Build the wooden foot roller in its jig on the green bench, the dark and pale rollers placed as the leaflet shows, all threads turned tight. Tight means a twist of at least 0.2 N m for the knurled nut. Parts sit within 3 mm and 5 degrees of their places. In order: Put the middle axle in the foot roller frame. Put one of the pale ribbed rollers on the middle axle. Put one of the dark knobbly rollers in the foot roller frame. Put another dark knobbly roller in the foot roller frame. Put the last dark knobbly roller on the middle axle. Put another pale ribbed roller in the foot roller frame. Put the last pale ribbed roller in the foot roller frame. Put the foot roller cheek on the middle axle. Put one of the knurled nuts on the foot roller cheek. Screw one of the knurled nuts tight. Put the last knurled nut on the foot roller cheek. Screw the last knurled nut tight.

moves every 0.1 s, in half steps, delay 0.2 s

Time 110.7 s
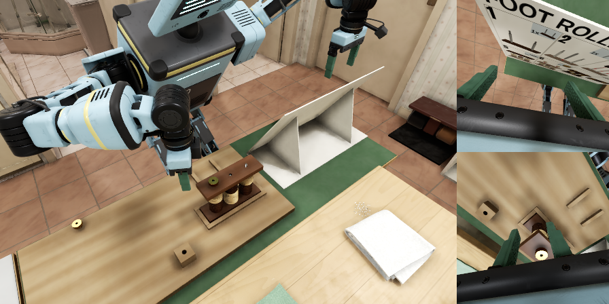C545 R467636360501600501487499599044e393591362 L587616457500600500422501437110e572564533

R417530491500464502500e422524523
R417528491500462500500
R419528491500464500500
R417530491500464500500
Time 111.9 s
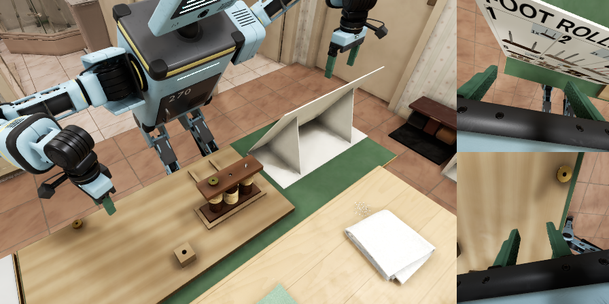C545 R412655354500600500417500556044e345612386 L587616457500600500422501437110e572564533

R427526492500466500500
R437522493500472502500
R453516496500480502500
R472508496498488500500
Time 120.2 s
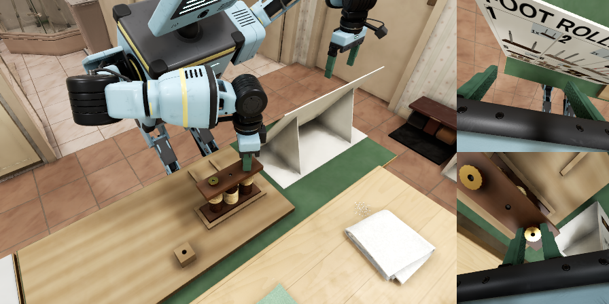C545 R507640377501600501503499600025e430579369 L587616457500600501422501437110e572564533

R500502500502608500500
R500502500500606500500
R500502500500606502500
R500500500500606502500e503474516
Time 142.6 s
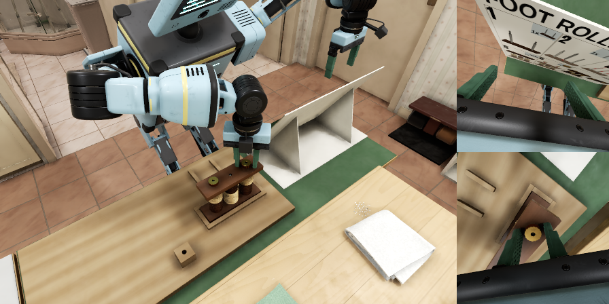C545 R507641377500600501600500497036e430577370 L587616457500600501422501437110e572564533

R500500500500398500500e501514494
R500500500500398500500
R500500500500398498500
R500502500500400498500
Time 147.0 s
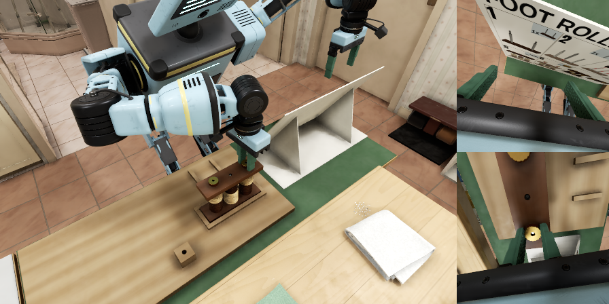C545 R508641377500600500444500583024e431588365 L587616457500600501422501437110e572564533

R500500500502606500500
R500500500500606500500
R500500500500606500500
R500500500500606502500
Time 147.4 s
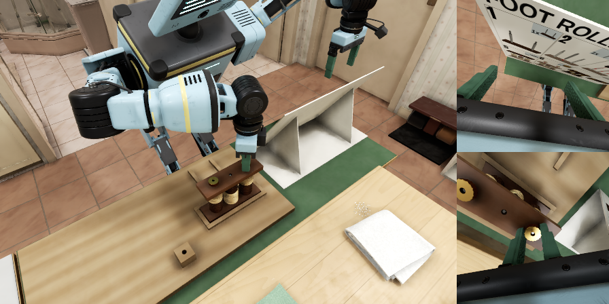C545 R508641377500600501521499598024e431585367 L587616457500600501422501437110e572564533

R500500500500606502500
R500500500500606500500e499478508
R500500500500608500500
R500500500500608500500
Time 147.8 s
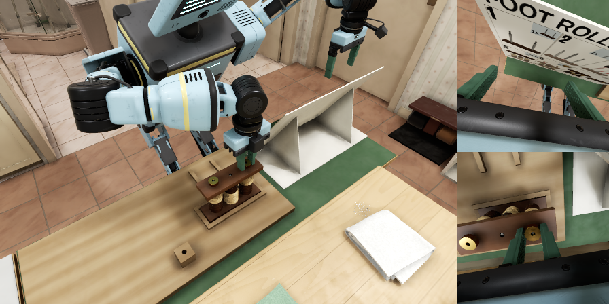C545 R507641377501600501585499553024e430582368 L587616457500600501422501437110e572564533

R500500500500604500500
R500500500500570500500e503482510
hold
hold
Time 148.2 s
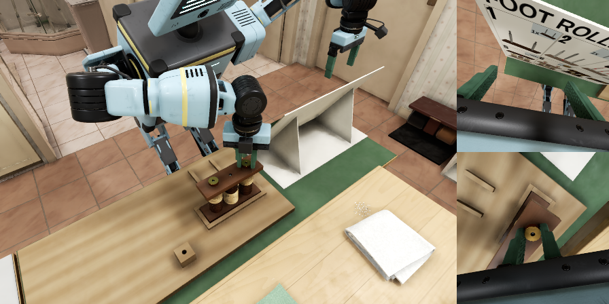C545 R507641377501600500598499481025e430578369 L587616457500600501422501437110e572564533

R500498500502502500500
hold
R500498500500506500500
R500498500500528500500
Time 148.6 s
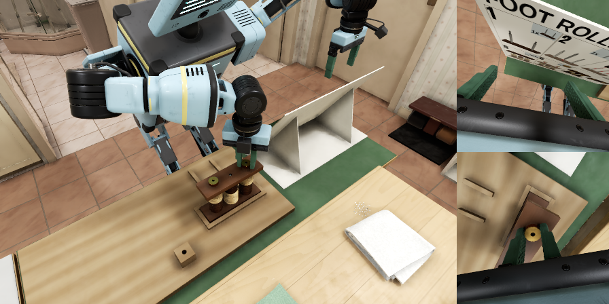C545 R507641377501600501597499476024e430576370 L587616457500600501422501437110e572564533

R500498500500556500500
R500498500500570500500
R500500500500568500500
R500500500500544500500
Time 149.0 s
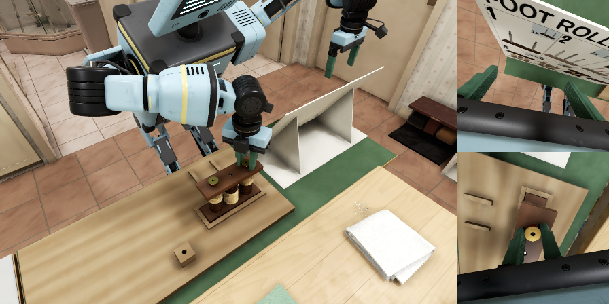C545 R507641377501600501587499451025e430575371 L587616457500600501422501437110e572564533

hold
hold
R500500500500502500520
hold
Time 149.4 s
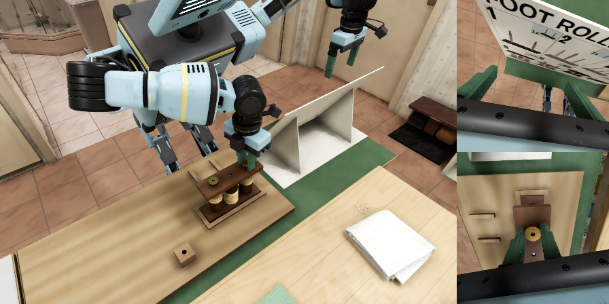C545 R507641377501600500572499431024e430574372 L587616457500600501422501437110e572564533

hold
hold
R500498500
R500482500
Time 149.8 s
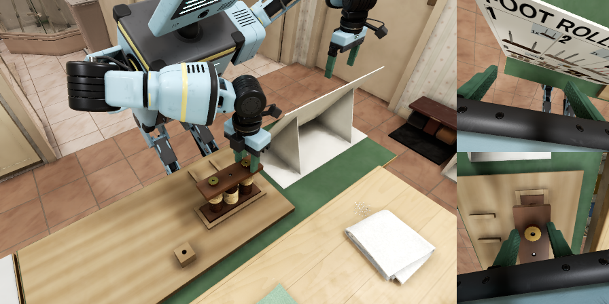C545 R507641377501600500572499430044e430573372 L587616457500600501422501437110e572564533

R500462502
R491446517
R483440534e484482505
R474450550e480490500
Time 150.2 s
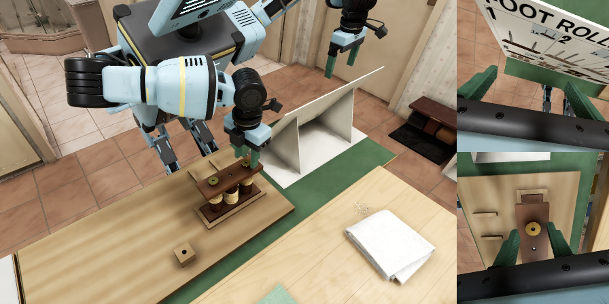C545 R507635378501600500572499430044e430572372 L587616457500600501422501437110e572564533

R467466563500500502500e480498496
R465474565e482496498
R469478561e484486505
R476484550
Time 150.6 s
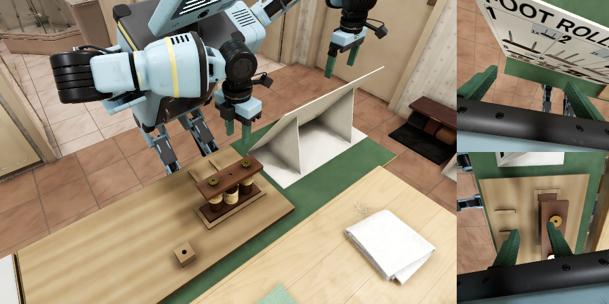C545 R501625390501600500572499430044e426569373 L587616457500600501422501437110e572564533

R483490536
R492494519
hold
R500500500
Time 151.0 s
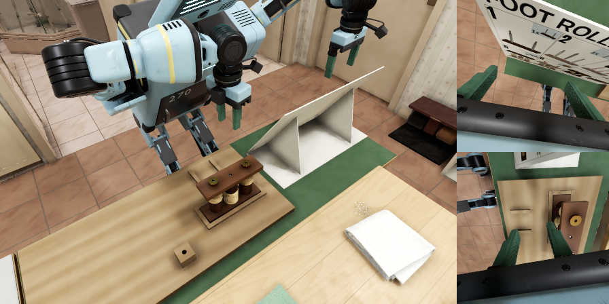C545 R497622399501600500572500430044e423566374 L587616457500600500422501437110e572564533

hold
hold
hold
hold
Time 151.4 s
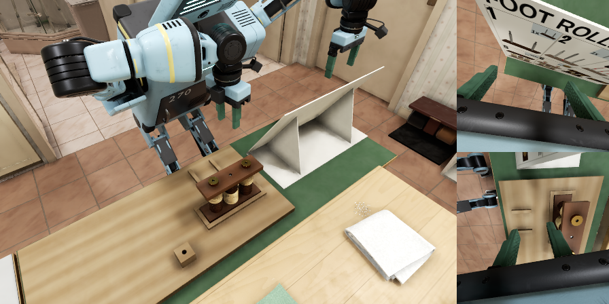C545 R496622400501600500572500430044e423566374 L587616457500600501422501437110e572564533

hold
hold
hold
hold
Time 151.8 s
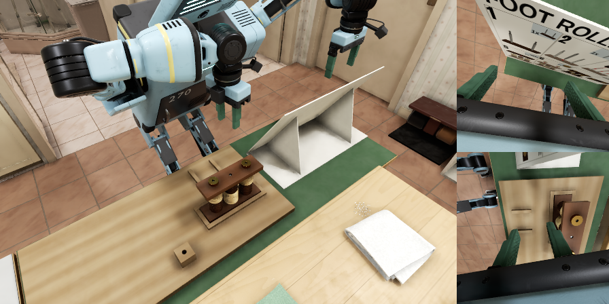C545 R496622399501600501572500430044e423566374 L587616457500600501422501437110e572564533

done
